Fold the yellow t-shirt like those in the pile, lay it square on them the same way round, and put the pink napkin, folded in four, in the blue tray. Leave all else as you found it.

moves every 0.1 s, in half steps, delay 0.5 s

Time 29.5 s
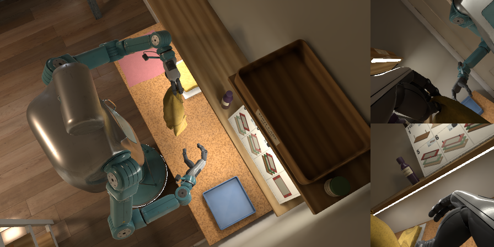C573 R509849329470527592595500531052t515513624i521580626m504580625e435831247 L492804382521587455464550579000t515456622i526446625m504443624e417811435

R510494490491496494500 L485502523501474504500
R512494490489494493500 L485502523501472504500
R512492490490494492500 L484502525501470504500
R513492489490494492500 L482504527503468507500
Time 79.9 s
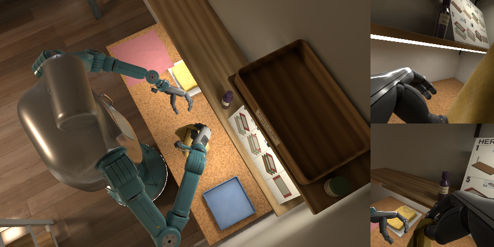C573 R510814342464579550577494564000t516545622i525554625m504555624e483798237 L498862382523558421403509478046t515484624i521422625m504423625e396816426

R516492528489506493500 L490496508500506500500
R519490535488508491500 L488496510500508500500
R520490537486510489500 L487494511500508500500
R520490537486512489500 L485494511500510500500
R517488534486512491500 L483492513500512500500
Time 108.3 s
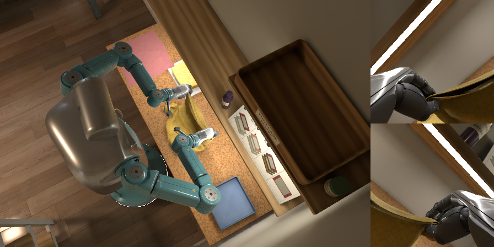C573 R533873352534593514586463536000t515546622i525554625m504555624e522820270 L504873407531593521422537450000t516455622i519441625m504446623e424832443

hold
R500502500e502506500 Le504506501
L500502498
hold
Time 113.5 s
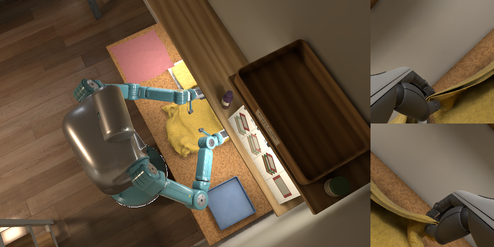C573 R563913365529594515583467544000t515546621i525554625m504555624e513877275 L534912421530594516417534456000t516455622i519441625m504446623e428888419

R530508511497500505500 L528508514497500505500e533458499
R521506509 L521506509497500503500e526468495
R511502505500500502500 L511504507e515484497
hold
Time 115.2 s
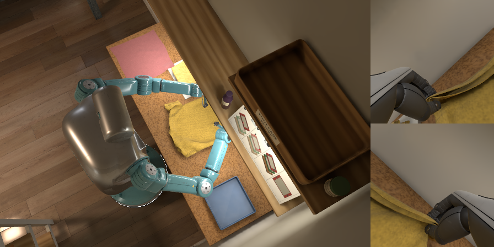C573 R579917372518598510587479546000t514545622i523555625m504557625e519874289 L549917428519598510414521454000t517456622i521442625m504445624e446869419

R505486503503500497500t500499500i501502501m500502500 L505486503503500497500t501501500i500498500m500498500e503492507
R505478503504500493500t500495500i500506500m500506500 L505478503503500495500t500505500i500495500m500495500e499492514
R503476503504500493500t500498500i500502500m500502500 L505476503504500493500t500502500i500499500m500498500e496494518
R505474503504500493500t500496500i500504500m500504500 L505474503504500493500t500504500i500496500m500496500e496492520
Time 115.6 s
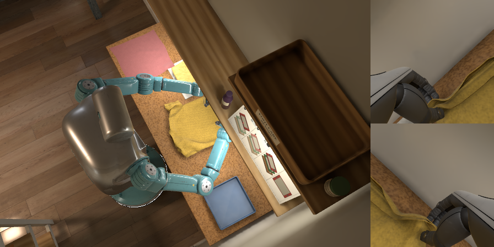C573 R581917373518598510587479546019t515530624i521563625m504563625e519873291 L551917429519598510414521454020t515471625i521436625m504436625e448865419

R505470503504500493500t500498500i500502500m500502500 L504470501504500493500i500498500m500498500e495488521
R504468501504500493500t500496500i500503500m500504500 L502468502504500493500t500504500i500496500m500496500e497484524
R500468498503500495500t500498500m500502500 L500470502t500502500i500498500m500498500e497482524
R489472487t500496500i500503500m500503500 L484472497t500503500i500497500m500497500e487490532
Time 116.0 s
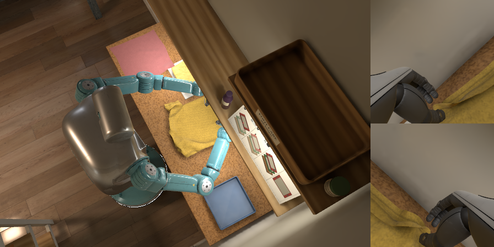C573 R582914374522597512586476545027t515526624i521568625m504568625e519873291 L553914430522597511414525455027t515474624i521432625m504432625e449863420

R473472475 L465472490e474500543
R455470463498500502500t500497500i500503500m500503500 L443468487500500502500t500503500i500497500m500497500
R444468455497500503500t500498500 L430470484
R438470447t500497500i500503500m500503500 L422470483497500503500t500503500i500497500m500497500
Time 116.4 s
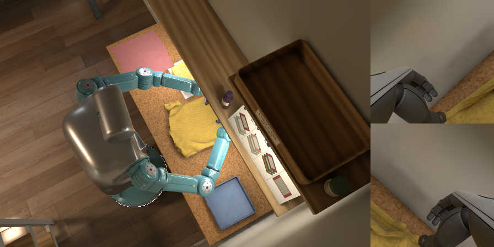C573 R583907375526595514584470545034t515523624i521571625m504571625e520872290 L553907431527595514416531455034t515477624i521429625m504428625e448861425

R434472444499500506500 L416470479497500505500
R436472447497500505500t500497500i500502500m500502500 L416470479497500505500t500503500i500498500m500498500e457500544
R438472449497500505500 L420472480497500505500e461496536
R443474452498498510500i500501500m500501500 L426476482496500509500m500499500e469494530
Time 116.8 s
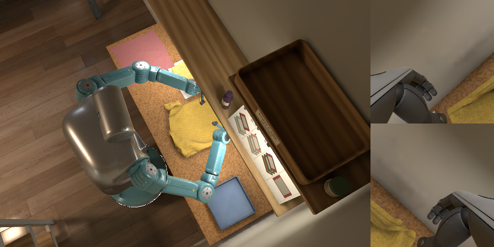C573 R577901369526595514584470545040t515520624i521574625m504574625e520871283 L545901428527595514416530455039t515480624i521426625m504426625e443860433

R447476453497496514500 L431476480495502511500e474492525
R448476456496494518500 L431476479495504515500
R446476455496492520500 L429474478492504517500
R447476453497490522500 L429476478492504519500
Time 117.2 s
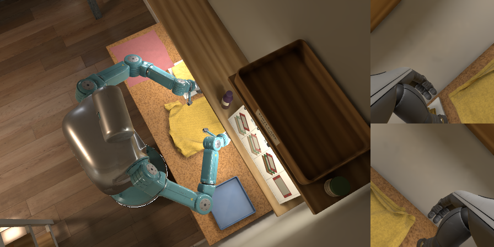C573 R563895357524596513585473545045t515517624i521577625m504577625e518868270 L528895424525596513415528455045t515483624i521423625m504423625e433862444

R447476453497488522500 L429476478491504521500
R450476456499488522500 L433476481491506521500
R453480461499490524500 L437478480492506519500e489484514
R459482464497490522500 L442482483492504517500e491484512
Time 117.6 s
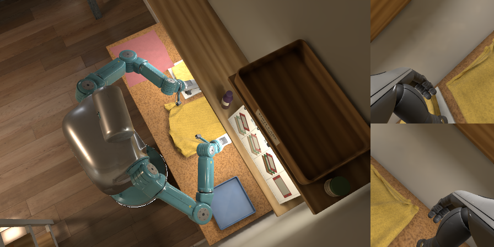C573 R551890348514598512586482548046t515516624i521577625m504578625e516861259 L512890420517598509412519456046t514484624i521423625m504422625e426861449

R464484467498490520500 L450484485492504517500
R469486473498492516500 L460486487493504515500
R478488481499494512500 L470488489495502511500
R488494489 L483494494
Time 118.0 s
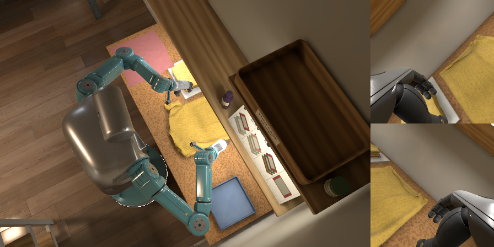C573 R540885338498599511583496555046t515516624i521577625m504578625e513848247 L497885415504600502409505458046t514484624i521423625m504422625e423859453

hold
L500500500
R500502500
hold
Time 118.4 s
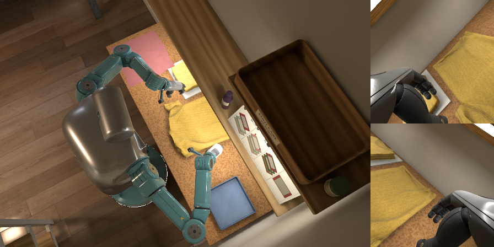C573 R532881331485598509579507561046t515516624i521577625m504578625e509834240 L487882412494600497408493461046t514484624i521423625m504422625e421857455

hold
R496502501500494500500 L498504500500502500500
R491506502500488498500 L496506499
R489510504500484498500 L494510499500504498500
R487510505501480496500 L494510499500506498500
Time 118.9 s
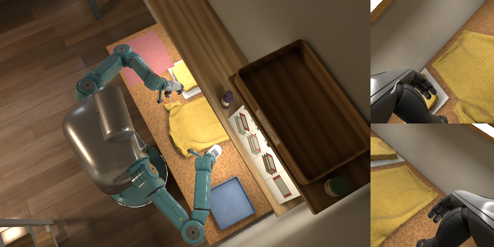C573 R531881331483598508579509561046t515516624i521577625m504578625e508830239 L485881411492600497408492461046t514484624i521423625m504422625e421856455

R484512507501478496500 L494512499500506498500
R482514506501474496500 L492514498500506498500t501500500m500501500
R480516508501470496500 L491516496500506498500
R478516507501468494500 L491516496500506498500
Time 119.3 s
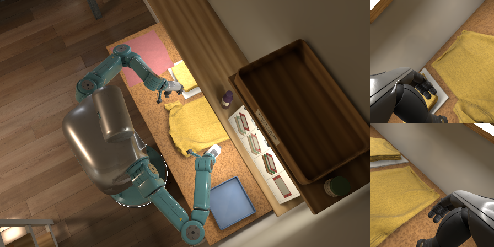C573 R530882331483598508575508566046t515516624i521577625m504578625e508830239 L484882411492600497408492462046t514484624i521423625m504422625e420856455

R476516507501468494500 L488518497500506498500
R476518507501466494500 L488520497500508498500t500499500
R475520509501464494500 L488520497500508498500i500501500
R475520511501462494500 L488520497500508498500
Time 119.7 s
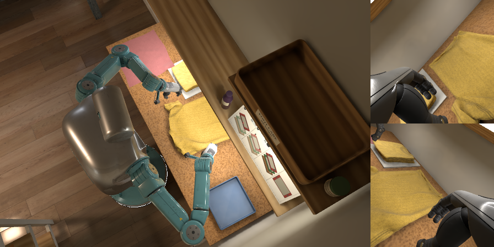C573 R526885332485599505563506578046t515516624i521577625m504578625e507830238 L483885411494600498406493466046t515484624i521423625m504423625e418858456

R474522508501462494500 L488522497500508498500
R474522508501464494500 L488522497501508496500
R474522508501464494500 L486522497500508498500m500501500
R475522509501464494500 L489522495500508498500
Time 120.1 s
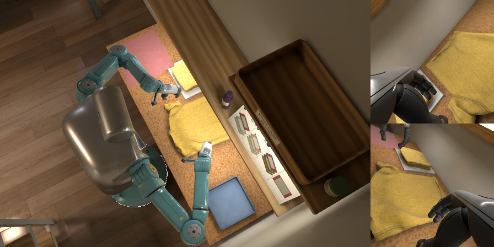C573 R521888334488599503542503591046t515516624i521577625m504578625e508831239 L481889410495600499405495471045t515483624i521423625m504423625e414860457

R476524507501466494500 L491524496500508498500
R478524507501468496500 L490524498500506498500t500499500
R478522507499470496500 L488524497500506498500i500501500
R480522506499472494500 L490524498500506498500
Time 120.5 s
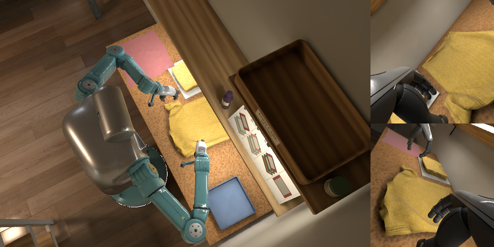C573 R516893335492600501516500599046t515516624i521577625m504578625e509835240 L478893409497600499403497476044t515483624i521424625m504423625e409862457

R483524504501474496500 L492524498500506498500
R485524505501478496500 L494524499
R489524504500482498500e504516509 L494524499500504498500m500501500
R491522504500486498500 L496524499
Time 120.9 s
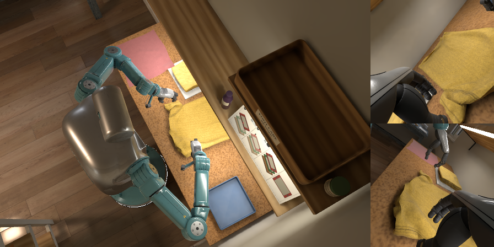C573 R511898337496600500491499600046t515516624i521577625m504578625e510842242 L476898409498600500402498481044t515483624i521424625m504424625e405864458

R493524503 L498524500
R498528500 L498528500
R500532498 L500532500
R500534500 L500534500e492506498
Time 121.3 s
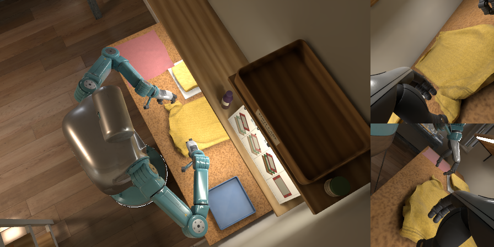C573 R508903338499600500474500596046t515516624i521577625m504578625e510848244 L475903408500600500401500485043t515482624i521424625m504424625e401866457

R500534502 L500534500
R500534500 L500532500
R500530500 L500532500
R500528500 L500528500
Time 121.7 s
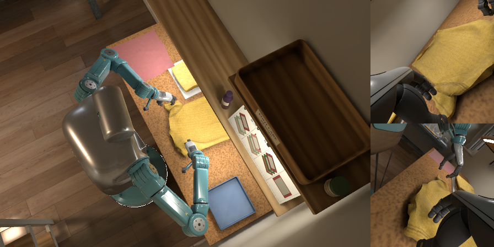C573 R507908338499600500469500595046t515516624i521577625m504578625e510851246 L474909408500600500401500486042t515482624i521424625m504425625e398869457

R500524500 L500524500
R500518500 L500518500
hold
hold
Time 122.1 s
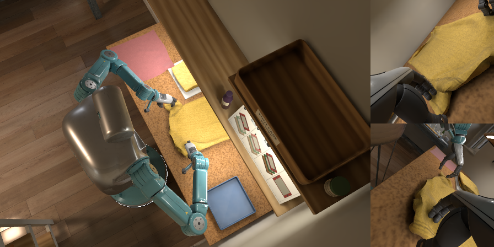C573 R507916338499600500469500595046t515516624i521577625m504578625e510854246 L474916408500600500401500486042t515482624i521424625m504425625e397870456

hold
R500506498t500501500
Rt501505500i500497500m500499501 Lt500494499i500503500m500501500
Rt500501500i500499500m500500501 Lt500499500i500501500
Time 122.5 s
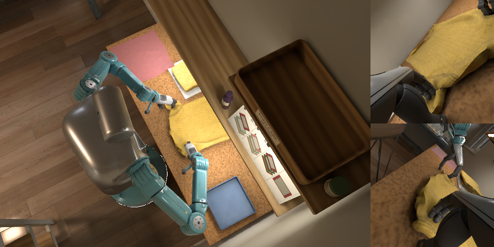C573 R507919339500600501469499595046t515516624i521577625m504577625e509857247 L474920408501600500401501486042t515482624i521425625m504425625e396872455

Rt500503500i500498500 Lt500496500i500502500
Rt501509499i500494500m500497500 Lt500490498i500508499m500504499
Rt500501500i500499500m500500501 Lt500501500i501500500m500500501
Rt500506499i500496499m500498500 Lt500495499i500505499m500502500
Rt499498500i500499500m500497500 Lt500503501i500500501m500500501
Rt500503500i500497500m500499500 Lt500499500i500501500m500501500
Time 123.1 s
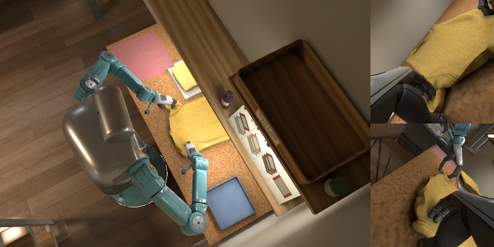C573 R507919339500600501469499595042t515519624i521576625m504576625e509857247 L474920408501600500401501486039t515479624i521425625m504426625e395872455

Rt501509498i500493499m500497500 Lt500492499i500506499m500504499
Rt500499501i500500501m500500501 Lt500501501i500502500m500502500
Rt500499500i500500501 Lt500496499i500505499m500502499
Rt500505499i500496499m500497500 Lt500503501i500499501m500500501
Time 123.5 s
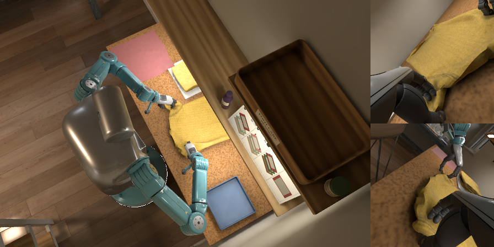C573 R506920339500600501469499595035t515524624i521573625m504575625e509857247 L474920408501600500401501486032t515475624i521428625m504428625e395872455

Rt501517495i499489497m500493499 Lt500501500
Rt502521494i499486496m500492498 Lt500493499i500505500m500502500
Rt499493502i500503501m500498501 Lt501483495i500511497m500506498
R501504496498500500500t499488504i501507502 Lt500501501i500501500m500501500
Rt499494502i500502501m500500501 Lt500502501i500502500m500501500
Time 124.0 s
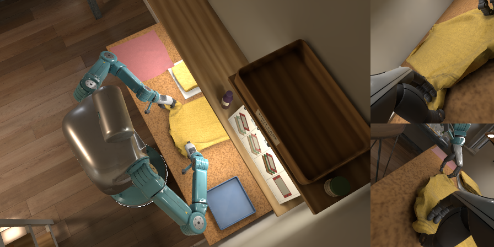C573 R507919339500600501469499595033t515525624i521570626m504576625e509857247 L474920408501600500401501486028t515473624i521430625m504430625e395872455

R500504498t500493501i500505501m500499501 Lt500500501i500503500m500501500
Ri500505501m500498501 Lt500506501i500498501m500500501
Rt500497501i500502501m500498501 Lt500503501i500500501m500502501
Rm500497501 Lt499500500m500501500
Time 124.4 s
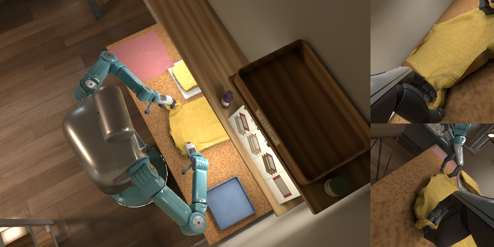C573 R507920339500600501469499595009t517540620i520560623m504570623e509857247 L474920408501600500401501486020t516467623i521432625m504432625e395872455

Rt500503499m500501500 Lt500492498i500503499m500502499
Rt500501500m500500501 Lt500501500i501500500m500502500
Rt500503500i500497500m500496500 Lt500501500i501502500m500503500
Rm500496501 Lt500498500i500503500m500501500
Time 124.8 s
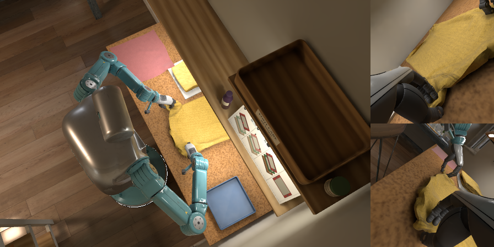C573 R507920339500600501469499595025t515528624i521566625m504570624e509857247 L474920408501600500401501486017t516467623i521435625m504433625e395872455

Rm500496500 Lt501487496i500509497m500503498
Rt499500500i501500500m500501500 Lt502480494i499513496m500505498
Rt500506499i500496499m500498500 Lt502486495
Rt499500500i500499500m500497500 Lt501494498i500505499
